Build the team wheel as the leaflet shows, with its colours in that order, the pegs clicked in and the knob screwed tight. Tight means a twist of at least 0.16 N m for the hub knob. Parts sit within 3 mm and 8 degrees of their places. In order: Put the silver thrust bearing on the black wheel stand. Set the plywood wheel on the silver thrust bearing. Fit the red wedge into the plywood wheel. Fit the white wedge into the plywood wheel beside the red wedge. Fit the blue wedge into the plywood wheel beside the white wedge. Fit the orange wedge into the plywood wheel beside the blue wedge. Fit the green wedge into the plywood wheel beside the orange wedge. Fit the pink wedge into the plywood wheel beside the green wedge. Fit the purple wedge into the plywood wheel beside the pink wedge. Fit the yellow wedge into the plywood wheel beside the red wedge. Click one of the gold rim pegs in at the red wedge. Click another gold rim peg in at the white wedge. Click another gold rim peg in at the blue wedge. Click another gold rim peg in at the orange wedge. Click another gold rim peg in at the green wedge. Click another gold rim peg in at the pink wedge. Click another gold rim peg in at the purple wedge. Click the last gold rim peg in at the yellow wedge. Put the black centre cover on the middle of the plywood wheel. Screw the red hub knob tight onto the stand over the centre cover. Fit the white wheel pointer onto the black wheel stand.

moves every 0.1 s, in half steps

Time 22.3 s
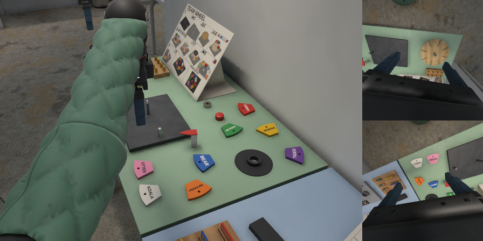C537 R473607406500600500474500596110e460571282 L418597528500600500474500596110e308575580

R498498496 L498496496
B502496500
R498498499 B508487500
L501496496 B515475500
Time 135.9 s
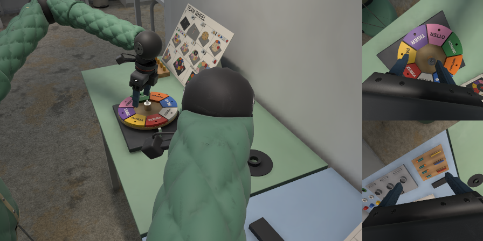C537 R511607330500600500485500599110e478583213 L464650486481598508539500592069e370589549

L532486633496500492500e456530512
L531494634497500490500e463528509
L528498635497498490500
L522498630497498490500
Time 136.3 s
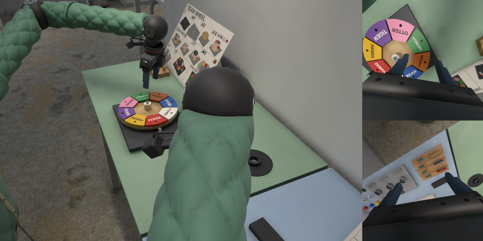C537 R511607331500600500485500599110e478583213 L471649513487599504538501593069e359596551

L518498632497500490500
L513496635498500489500e476522505
L504498636500500490500e475516503
L497498633500498490500e476512502
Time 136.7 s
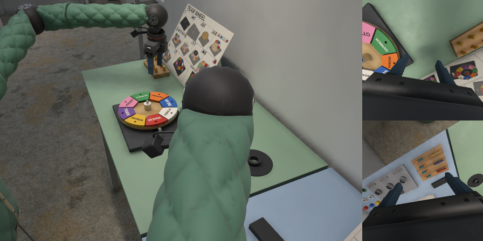C537 R511607331500600500485500599110e478583213 L473649542494600502538501593069e351601553

L492502632499498492500
L490510626499500492500
L490522613499500492500
L491532584
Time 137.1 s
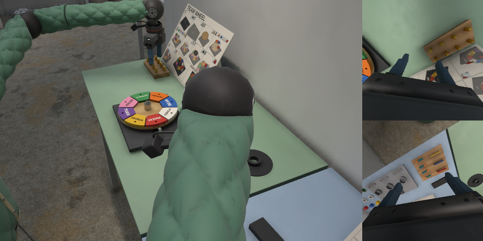C537 R511607331500600500485500599110e478583213 L471653567499600499537501593069e346606553

L494538551
L499532522501500498500
L498518506
L498504499
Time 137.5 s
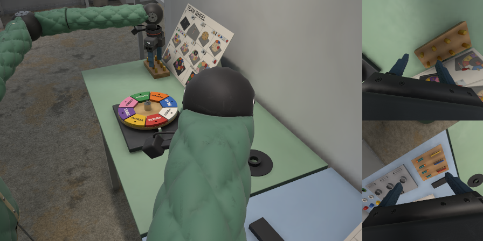C537 R511607331500600500485500599110e477583213 L470659572500600500537500593069e345608553

hold
L500498497
hold
hold
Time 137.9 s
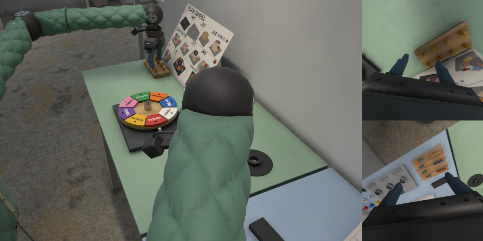C537 R511607331500600500485500599110e478583213 L471659572500600500537500593069e345608553

hold
hold
L498494496
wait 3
L500496497500500500460
L500496497500500500460
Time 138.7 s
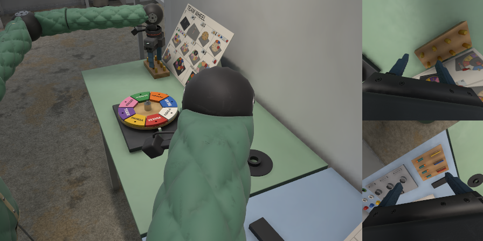C537 R511607331500600500485500599110e478583213 L471659572500600500537500593069e345608553

L500494497500500500460
L497494498500500500477e513490500
Le513490500
L500496497
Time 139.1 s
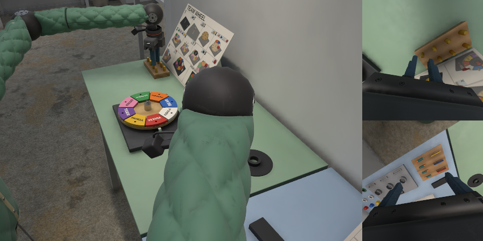C537 R511607331500600500485500599110e478583213 L471659571500600500537500593028e345607553

L500500497
L500506497
L498518496
L499528494
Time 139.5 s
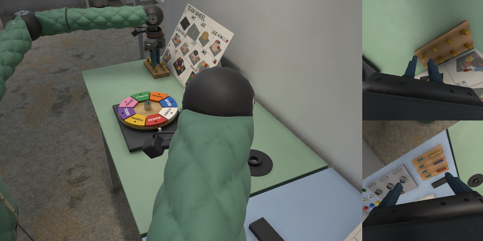C537 R511607331500600500485500599110e478583213 L471661571500600500537500593028e345608553

L498534496
L498530496
L497522498
L498510499
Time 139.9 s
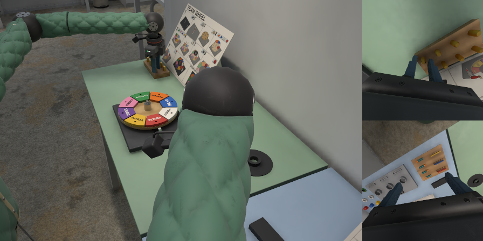C537 R511607331500600500485500599110e478583213 L471668571500600499537501593028e345609553

L498502499
hold
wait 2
L498496499501500498472
hold
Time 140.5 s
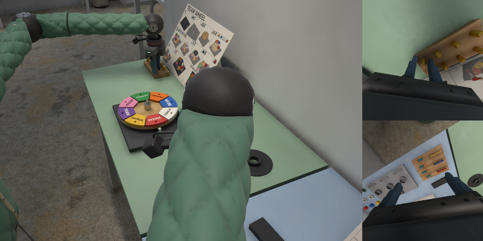C537 R511607331500600500485500599110e478583213 L471669571500600500537500593028e345610553

hold
hold
hold
hold
L500490497
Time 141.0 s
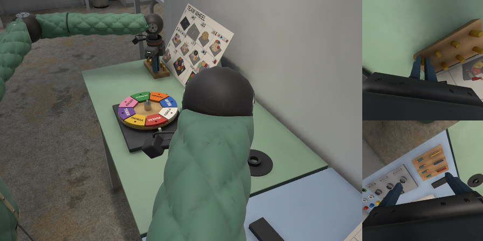C537 R511607331500600500485500599110e478583213 L471669571501600500537500593011e345610553

L500480497
L500454490
L503424480500498500500e517472498
L512416448499492502500e522466497
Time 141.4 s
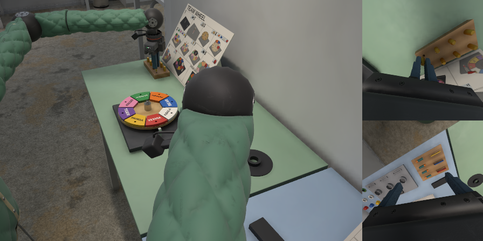C537 R511607331500600500485500599110e477583213 L471661569501600500536500593011e345608553

L523436407500486500500
L531462373502484501500
L533480364500482500500
L530488362499480502500e551470496
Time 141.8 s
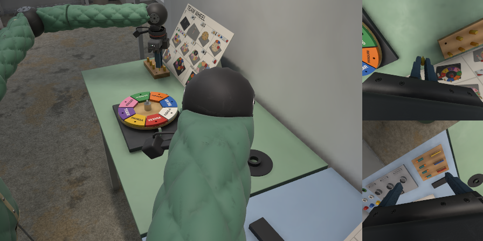C537 R511607330500600500485500599110e478583213 L477652547500600501526499597011e350603553

L524492360497478500500e552468494
L518492358498478499500e553468493
L510492362498480499500e552472492
L503490357498480499500e556468490
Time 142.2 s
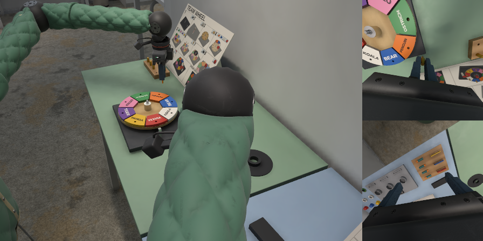C537 R511607331500600500485500599110e478583213 L481651519500600501511499599011e359597552

L497492359497478500500e557468488
L491492357499478502500e560468488
L487494362499480502500e561468486
L486498366498484499500e565466481
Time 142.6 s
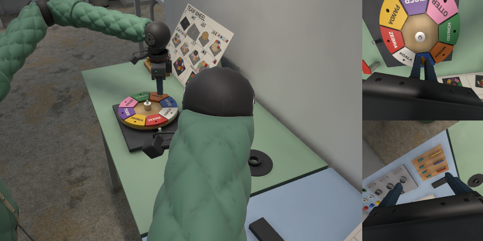C537 R511607330500600500485500599110e478583213 L480650491500600501496499600011e368591549

L488502378498486499500e562468482
L488508400498488499500e556474482
L490514427e548486486
L494516455
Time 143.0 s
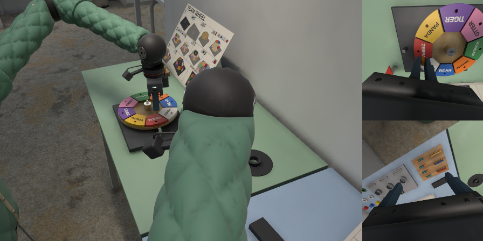C537 R512607330500600500485500599110e478583213 L478652470501600501488499599011e378585546

L497512480499500502500
L496506495
hold
hold
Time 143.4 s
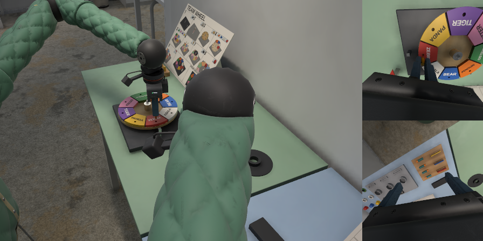C537 R511607330500600500485500599110e478583213 L478654467500600500488500599011e380586546

L500496500
hold
L498500499
L498508499
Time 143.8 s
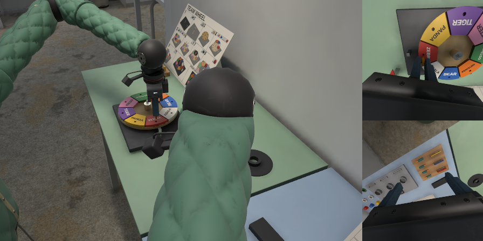C537 R511607330500600500485500599110e478583213 L478654467500600500488500599011e380586546

L497512500
L497510500
L498508499
L498508499
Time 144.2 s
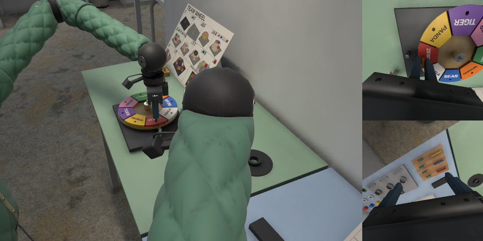C537 R511607330500600500485500599110e478583213 L478657467500600500488500599011e380587546

L498508499
L498506499
hold
hold
hold
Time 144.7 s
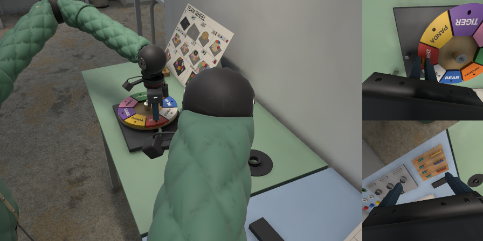C537 R511607330500600500485500599110e478583213 L478658467500600500488500599011e381588546

L498506499
L498514499
L498516499
L498514499
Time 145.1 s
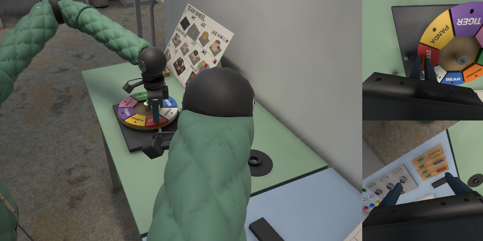C537 R511607330500600500485500599110e478583213 L478660467500600500488500599011e381588546

L498512499
L497512498
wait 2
L497500498
L497494498
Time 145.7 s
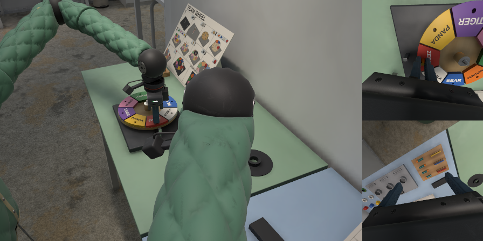C537 R511607330500600500485500599110e478583213 L478661467500600501488499599011e381589547

hold
L497494498
hold
hold
hold
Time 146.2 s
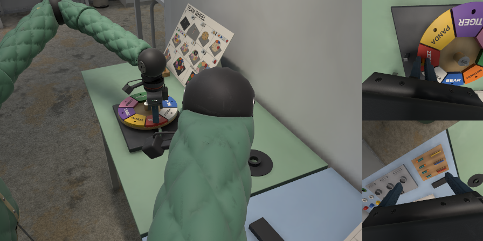C537 R511607330500600500485500599110e478583213 L478661467500600500488500599011e381589547

L498498499500500500517
hold
hold
hold
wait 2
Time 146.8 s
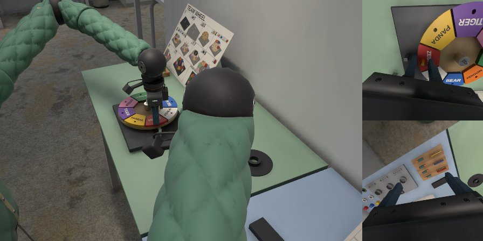C537 R511607330500600500485500599110e478583213 L478661467500600500488500599028e381589547

L497490500e504492498
L497480500e506488495
L497460510500504500500e496490499
L499438532500510500500e480492503
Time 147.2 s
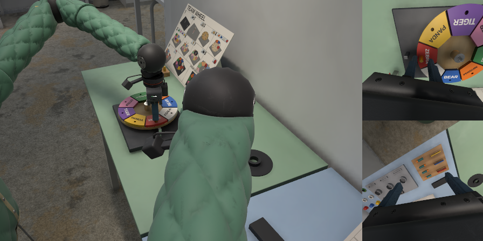C537 R512607330500600500485500599110e478583213 L477656469500600500490500599028e380587546

L501436568500522500500e460504510
L500458606500534500500e448524516
L502484630500542500500e443538519
L502498640500548500500e448538516
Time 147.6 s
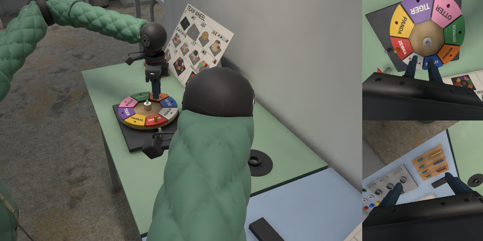C537 R511607330500600500485500599110e478583213 L478649491500600499515501599028e368591550

L502504640501550498500e457534510
L502504637503552500500e463530509
L503506635503554500500e472526507
L504506636503554500500e481524505
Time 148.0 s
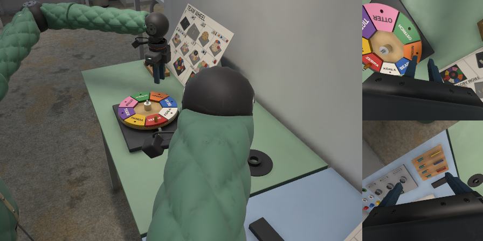C537 R511607330500600500485500599110e478583213 L479650520500600499550501586028e357598552

L502506640503554500500e485520504
L503506635503554500500e496514502
L504508636500552500500e502508501
L504508634501548498500e510502500
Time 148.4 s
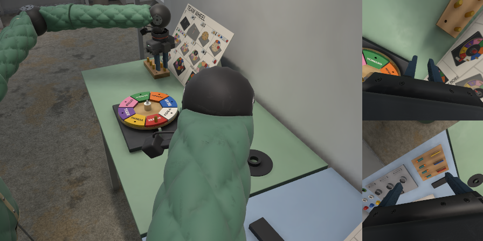C537 R511607331500600500485500599110e478583213 L479652548500600498578501562028e353602553

L502510630503544500500
L503514618503538500500
L503518595503528500500
L502518567503516500500
